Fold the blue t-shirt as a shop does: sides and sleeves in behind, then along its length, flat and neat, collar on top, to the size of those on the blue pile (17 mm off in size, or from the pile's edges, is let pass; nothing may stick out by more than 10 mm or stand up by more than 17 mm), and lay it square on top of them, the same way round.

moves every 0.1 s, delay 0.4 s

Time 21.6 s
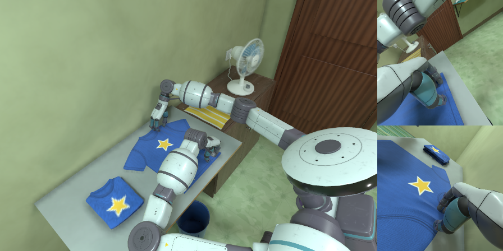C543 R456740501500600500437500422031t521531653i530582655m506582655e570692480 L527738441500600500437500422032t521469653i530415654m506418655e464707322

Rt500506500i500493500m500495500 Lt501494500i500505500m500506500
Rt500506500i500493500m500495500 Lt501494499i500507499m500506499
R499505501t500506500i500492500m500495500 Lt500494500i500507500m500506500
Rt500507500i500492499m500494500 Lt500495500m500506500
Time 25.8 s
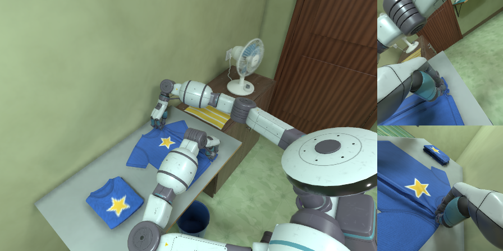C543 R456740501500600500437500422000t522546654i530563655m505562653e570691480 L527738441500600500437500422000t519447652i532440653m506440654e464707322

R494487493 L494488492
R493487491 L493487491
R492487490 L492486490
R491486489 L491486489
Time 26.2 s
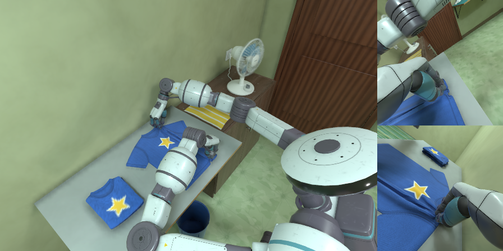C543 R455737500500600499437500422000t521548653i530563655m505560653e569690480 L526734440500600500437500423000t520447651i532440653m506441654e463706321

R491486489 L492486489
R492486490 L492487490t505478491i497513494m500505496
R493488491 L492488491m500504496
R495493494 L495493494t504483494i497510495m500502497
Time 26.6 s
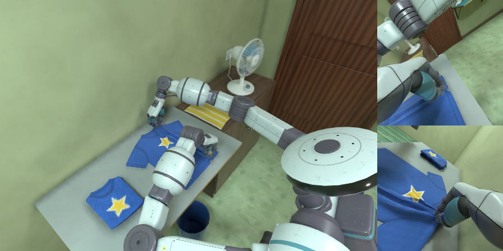C543 R452731496500600500437500422000t521548653i530563655m505560653e567687479 L523729436500600501437501423000t520447651i532440653m506441654e462703318

Lt503490496i499507497m500501499
Lt502496498i500504498m500499500
Lt501503500i501500500m500497501
Lt501504500i500499500
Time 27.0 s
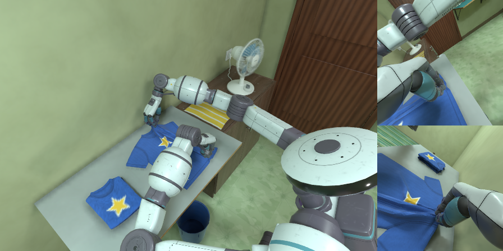C543 R449725492500600500437500422000t521548653i530563655m505560653e564684477 L520723432500600501437501423000t519446651i531439654m505440653e460701314

Li500499501
hold
L500500501t501501500i500499500m500499500
L501501504t501510502i500490502m500490502e500496503
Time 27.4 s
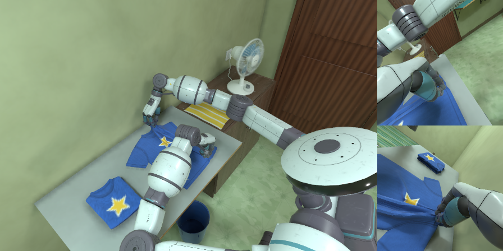C543 R448725491500600500437500422000t521548653i530563655m505560653e564684477 L519723431500600500437500423000t519447651i531437654m505438654e460700313

L501501507t500525502i501475502m500474502
L502501509t500532501i500469501m500469501
L502502510t500525500i499478499m500480499
L502503510t501513499i498485498m500487498
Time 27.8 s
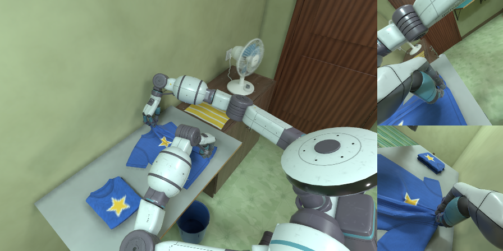C543 R448725491500600500437500422000t521548653i530563655m505560653e564684477 L519723431500600500437500423000t520451651i531436655m505435654e460700313

L502503510500499500500t501504500
L502503511i499496499
L502504511i500500499m501499500
L502505510
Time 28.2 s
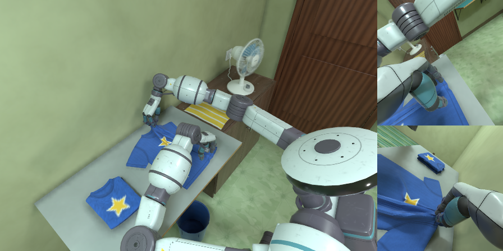C543 R448725491500600500437500422000t521548653i530563655m505560653e564684477 L520723435500600500437500423056t520481653i532406656m505405656e461699317

L502505510
L502505509
L502506508
L501507508
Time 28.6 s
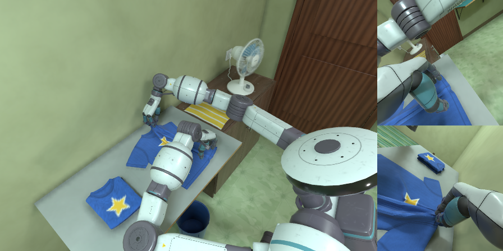C543 R448725491500600500437500422000t521548653i530563655m505560653e564684477 L521724440501600500437500422066t521485653i530399655m505399654e462700321

L501508507
L501508505
L501508504
L501508504
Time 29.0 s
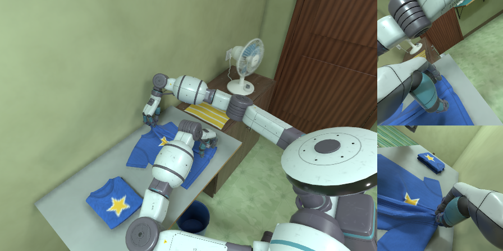C543 R448725491500600500437500422000t521548653i530563655m505560653e564684477 L522727443500600500437500422066t521485653i530400654m506399654e463701324

L500508503
L500508502
L500507502
L500506501e500498501
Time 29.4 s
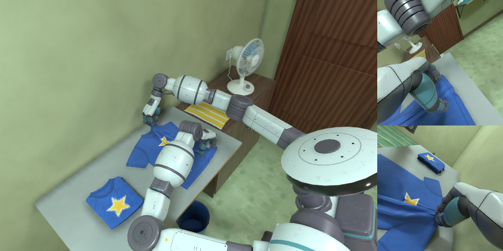C543 R448725491500600500437500422000t521548653i530563655m505560653e564684477 L522730446501600500437500422066t521485653i530400654m506399654e464703326

L500505501e499497500
Le500499500
hold
hold
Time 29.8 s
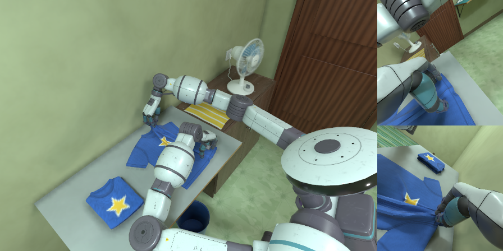C543 R448725491500600500437500422000t521548653i530563655m505560653e564684477 L522734447500600500437500422066t521485653i530400654m506399654e465705327

hold
hold
hold
L500502500
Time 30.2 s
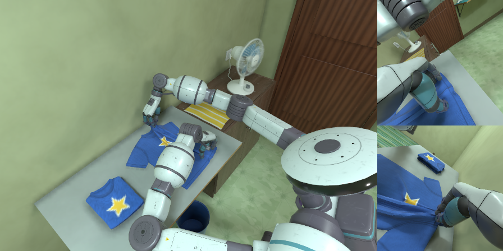C543 R448725491500600500437500422000t521548653i530563655m505560653e564684477 L522735447500600500437500422066t521485653i530400654m506399654e464704326

L500503499
L500504499
L500503500
L500503500
L500503500
L500504500
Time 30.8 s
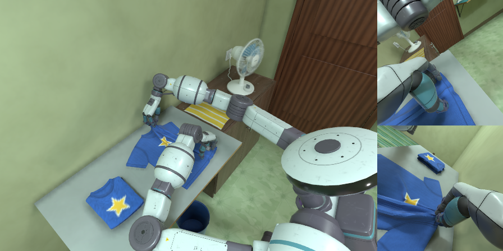C543 R448725491500600500437500422000t521548653i530563655m505560653e564684477 L522736447500600500437500422066t521485653i530400654m506399654e464705326

L500504500
L500503500
L500503500
L500504500
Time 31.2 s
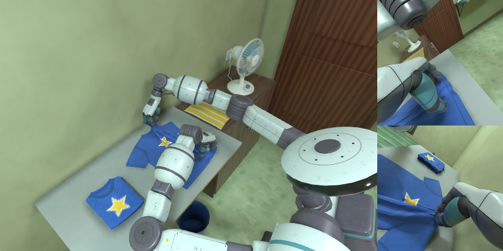C543 R448725491500600500437500422000t521548653i530563655m505560653e564684477 L522737447500600500437500422066t521485653i530400654m506399654e465706326

L500504500
Lt501499500
L500504500499500500500
Li499500501
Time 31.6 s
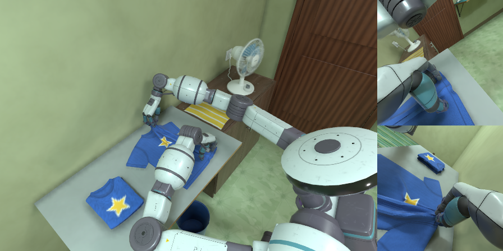C543 R448725491500600500437500422000t521548653i530563655m505560653e564684477 L522738447500600500437500422066t521485653i530400654m506399654e465706326

hold
hold
L499504500
Lt501499500i500499500m499500500
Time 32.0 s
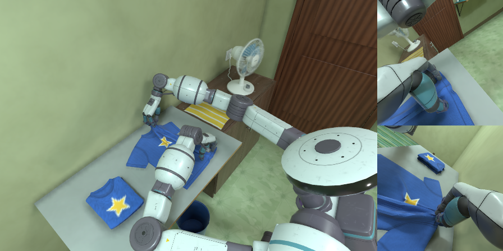C543 R448725491500600500437500422000t521548653i530563655m505560653e564684477 L522738447500600500437500422066t521485653i530399654m506399654e465706326

hold
Lt501497500i500502500m500502500
L499504499t500495500i500505500m500505500
L498503498
L497504498t500495500i500505500m500505500
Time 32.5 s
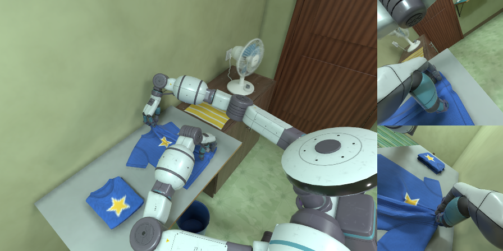C543 R448725491500600500437500422000t521548653i530563655m505560653e564684477 L522738447501600500437500422065t521485653i530400655m506399654e465707326

L498504497t500496500i500506500m500505500
L498503497t500496500m500505500
L497504497t500496500i500506500m500505500
L497504497t500496500i500506500m500505500
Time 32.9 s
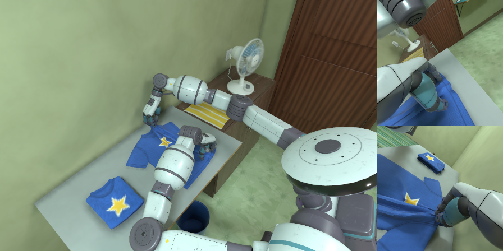C543 R448725491500600500437500422000t521548653i530563655m505560653e564684477 L522738447500600500437500422058t521482653i529403655m505404654e465707325

L498504497t500496500i500507500m500505500
L498504497t500496500i500507499m500505500
L497504497t500496500i501507499m500505500
L497504497t500496500i501506500m500505500
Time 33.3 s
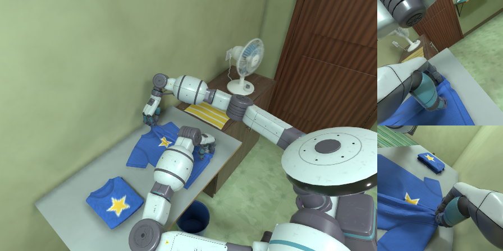C543 R448725491500600500437500422000t521548653i530563655m505560653e564684477 L521738446500600500437500422048t521477653i529408655m505410654e464707324

L497503497t500496500m500505500
L497503497t500496500i500504500m500505500
L497504497t500496500i500506500m500505500
L498504497t500496500m500505500
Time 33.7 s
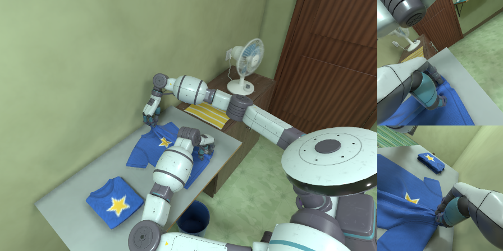C543 R448725491500600500437500422000t521548653i530563655m505560653e564684477 L520738445500600500437500422036t521472653i530416654m506416654e464707323

L498504497t500496500i500505500m500505500
L498504497t500496500i500506500m500505500
L497504497t500496500i500506500m500505500
L497503497t500496500i500506500m500505500
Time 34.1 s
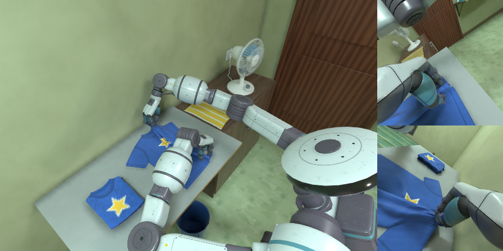C543 R448725491500600500437500422000t521548653i530563655m505560653e564684477 L519738444500600500437500422025t522467653i530421655m506422654e464707322

L498504497t500496500i500506500m500505500
L498504497t500496500i500506500m500505500
L497504497t500496501i500506500m500505500
L497504497t500495500i500507499m500506500
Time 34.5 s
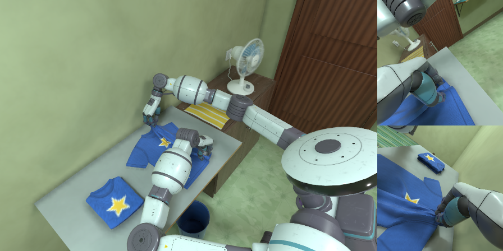C543 R448725491500600500437500422000t521548653i530563655m505560653e564684477 L519738443500600500437500422014t522462653i530428655m506428655e463707321

L497504497t500494500i500502499m500506500
Lt500497499i500503499m500503499
L499503498t501484495i499512496m501506497
L499503499t503473490i498521492m501509494
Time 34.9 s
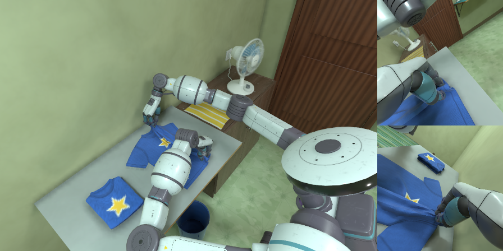C543 R448725491500600500437500422000t521548653i530563655m505560653e564684477 L518738442500600500437500422005t522459654i530433656m505433655e463707320

Lt504465486i498525489m501512493
L499503500
hold
hold
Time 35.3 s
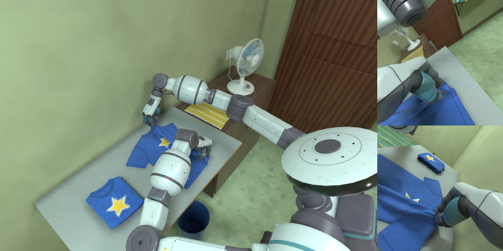C543 R448725491500600500437500422000t521548653i530563655m505560653e564684477 L518738441500600500437500422002t522457654i530434656m505435655e463707319

L500503500
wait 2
R500500500 L500502500
L500500499501500500500
R501500500 L501497498
R500500499501499500500 L501493497m502511495
R500499499 L501489495
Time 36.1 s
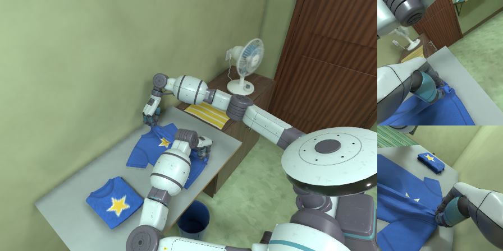C543 R448725491500600500437500422000t521548653i530563655m505560653e564684477 L517738441500600499437500422000t521456654i531435655m505436654e463707319

R500499499500500500500 L500486493t504466486
L499486491i497524489m502511494
L498486490
R498499499 L497486489i497524489
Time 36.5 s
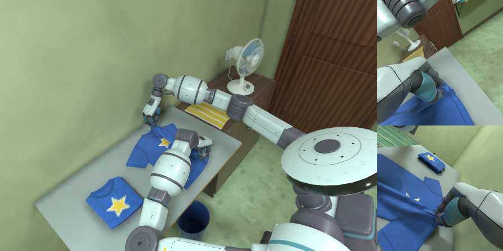C543 R448725491500600500438500422000t521548653i530563655m505560653e564684477 L518736440500600500437500422000t521456654i531435655m505437655e463707318

R497497497 L495486488
R496495495 L494486488
R496493494 L493486488
R495491493 L492486488499500500500
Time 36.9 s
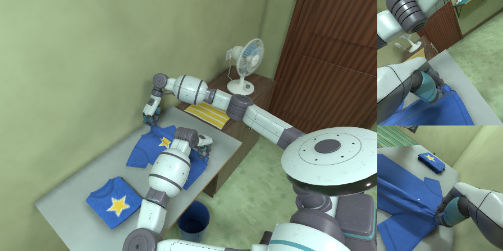C543 R448724491500600500438500422000t521548653i530563655m505560653e564684477 L517730436500600501437500422000t522456654i532436655m506436655e461704316

R494488492 L491486487e496489488
R492487490 L490485487
R490486487 L489484486
R489485486 L489483486
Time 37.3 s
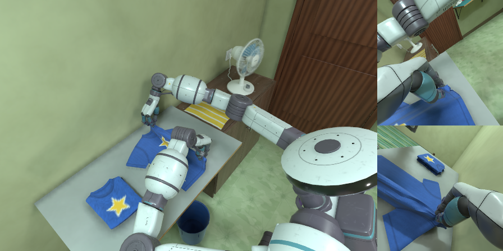C543 R447722489500600500438500422000t521548653i530563655m505560653e563683476 L514724431500600501437500422000t521456654i531436655m507436655e460702311

R490484487 L489484486
R490483487 L489484487
R489484486 L490484487
R490484486 L489484487
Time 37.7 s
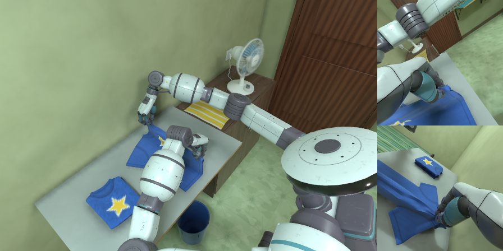C543 R443716484500600500438500422000t521548653i530563655m505560653e560680474 L510717425500600500437500422000t521456654i531436655m507436655e458698306

R490485487 L490484487m500512494
R491485488 L491485489
R492487490 L492487490
R493488491 L493488491e498491490
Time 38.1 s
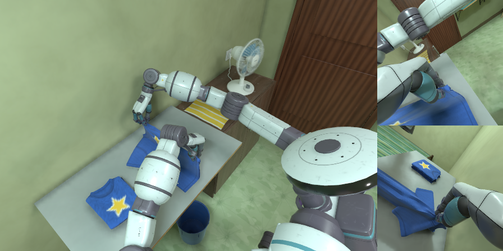C543 R438709479500600500437500422000t521548653i530563655m505560653e555676470 L505711420500600500437500422000t521456654i531436655m507436655e458695301

R494490492 L494490492
R495493493 L495492494
R496495495 L496494496
hold
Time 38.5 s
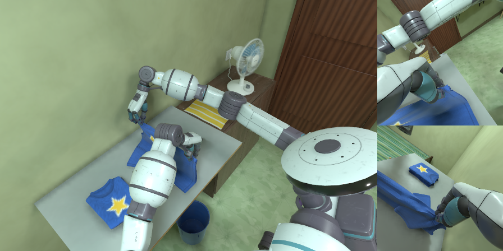C543 R434703474500600500438500422000t521548653i530563655m505560653e551672466 L501704415500600500437500422000t521456654i530436655m505437655e457692296

R499499500 L499499499
hold
hold
hold
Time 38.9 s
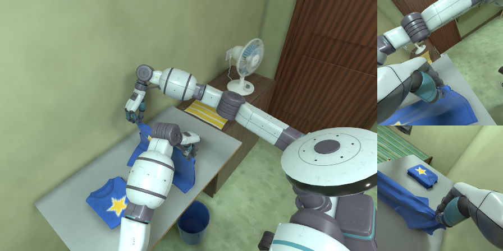C543 R432700471500600500438500422000t521548653i530563655m505560653e549670464 L499701412500600500437500422000t521456654i530436655m505437655e456690294

hold
hold
R501500501
hold
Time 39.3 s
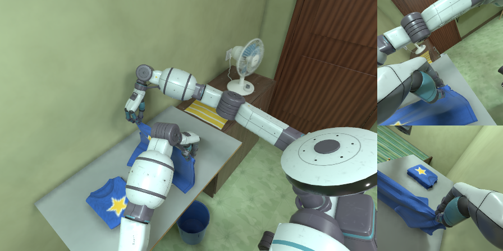C543 R432700471500600500437500422000t521548653i530563655m505560653e549669464 L499701412500600500437500422000t521456654i530436655m505437655e456689294

hold
hold
hold
hold
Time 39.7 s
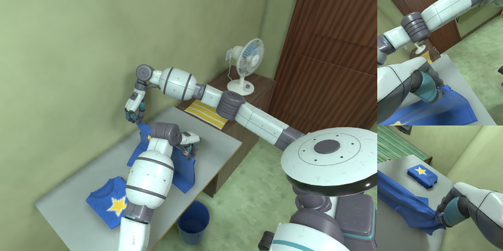C543 R433700471500600500437500422000t521548653i530563655m505560653e549669464 L499701412500600500437500422000t521456654i530436655m505437655e456689294

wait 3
R500503501 L501504500
R501506502 L501507501
R503509504 L502509503
R505510506 L504509506
R507511509 L507510508
R508511511 L509511510
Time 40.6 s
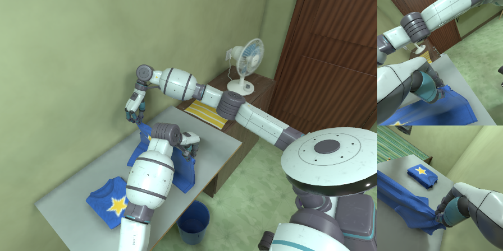C543 R433701471500600500437500422000t521548653i530563655m505560653e549670464 L500702412500600500437500422000t521456654i530436655m505437655e456690294

R509512513499500501500 L510512512500500501500
R510512513498500502500 L510512514499500501500
R512514515 L511512514498500501500
R512514516498500501500 L512513514498500502500
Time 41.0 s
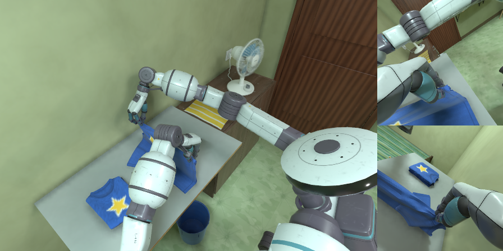C543 R435705474500600500437500422000t521548653i530563655m505560653e551672466 L502706415500600500437500422000t521456654i530436655m505437655e457692295

R511514515497500502500 L512514515498500503500e502498518
R512515516497500503500 L512514515497500503500e502496520
R512515516496500503500 L512514515497500503500
R512516516496500503500 L512515515497500503500
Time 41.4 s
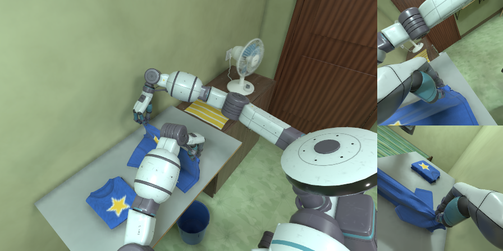C543 R440711480498600498438498422000t521548653i530563655m505560653e556677471 L506712421499600498437497422000t521456654i530436655m505437655e457694302

R511516516496500503500 L512514515497500503500i498524489
R512515516496500503500 L512514514496500503500t504465486
R512515515496500503500 L512513514496500503500
R512514516497500503500 L512513515497500503500
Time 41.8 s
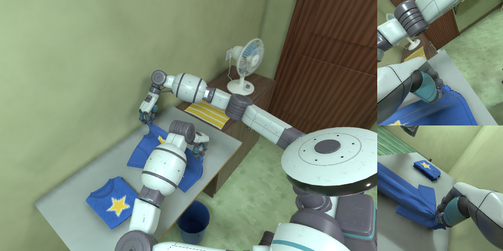C543 R445717486494600493438491422000t521548653i530563655m505560653e562682476 L511718427494600493437491422000t521456654i530436655m505437655e458693310

R512514516496500503500 L512513515497500503500i499525489
R512513516496500503500 L512512515497500503500e506495523
R512513515496500502500 L512512515497500503500i499525489m502512494
R511512514496500502500 L512511514496500503500t505464485
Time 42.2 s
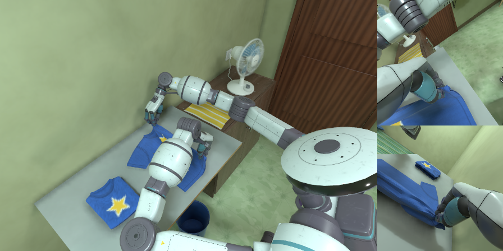C543 R450724493490599488438484423000t521549653i530563655m505560653e568688479 L516724433490599487438484423000t521456654i530436655m505437655e460693320

R510511514497500503500 L511511513496500503500
R510511514497500503500 L510509513497500503500
R511511514496500503500 L510509513497500503500
R510510513496500503500 L510509512497500503500
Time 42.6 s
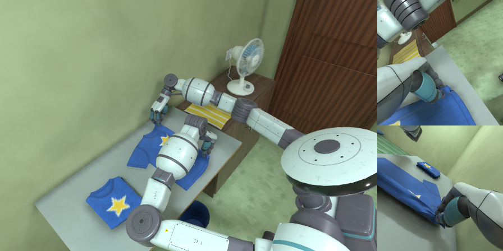C543 R455729499486597482439477424000t521549653i530563655m505560653e572693481 L521729439486597482439477424000t521457654i529437655m506437655e463692330

R508509511497500502500 L509508511497500503500
R507508509498500501500 L508507509
R506506508499500501500 L506505507499500502500
R505505507499500501500 L506504506499500502500
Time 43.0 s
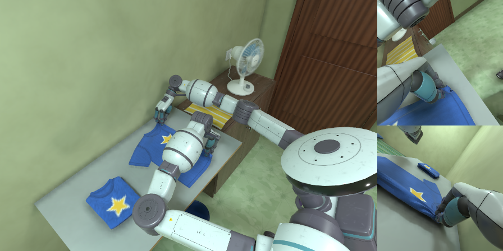C543 R459734505481595477440470425000t521549653i530563655m505560653e575696482 L525733444482596477440471426000t521457654i530437655m506437655e467692339

R504503506499500501500 L505502506
R503503504 L503502504
R501501502
hold
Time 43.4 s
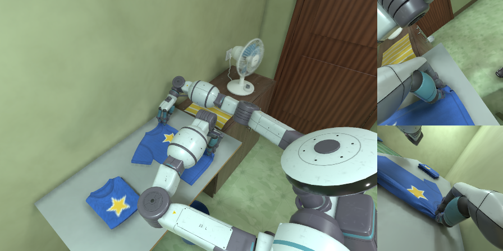C543 R462737508479594474441467426000t521549653i530563655m505560653e576698483 L528736448479594474441467427000t521457654i530437655m506437655e470691346

hold
hold
hold
hold
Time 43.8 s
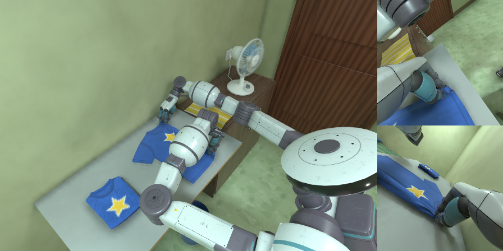C543 R463738510478594473441466427000t521549653i530563655m505560653e576699483 L529737449478594474441466427000t521457654i530437655m506437655e471691348

L501501500
hold
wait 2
R501500501t503526489i498482493m501497498 L501499502t504469488i499518492m500507495
R502499503t501503497i500505500m501514501 L502499503t502492496i500497499m499489499
